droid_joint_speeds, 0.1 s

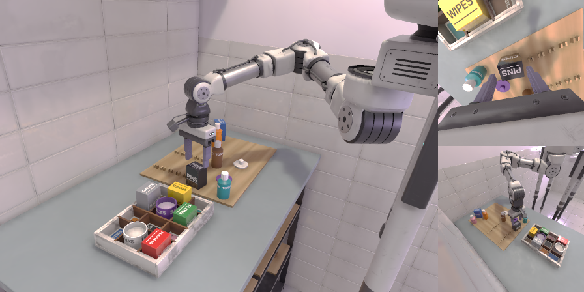R joints 48 102 -100 116 97 -76 -21, 675 65 100, -1 -1 -100, 100 -6 -1, 64. Torso joints 658. Base. Camera 140 711 562, 52 -74 -44, -80 -60 6

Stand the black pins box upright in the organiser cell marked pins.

[-0.02, -0.09, -0.24, 0.04, -0.27, 0.22, 0.08, 0.42, 0.006, 0.000, 0.000, 0.00]
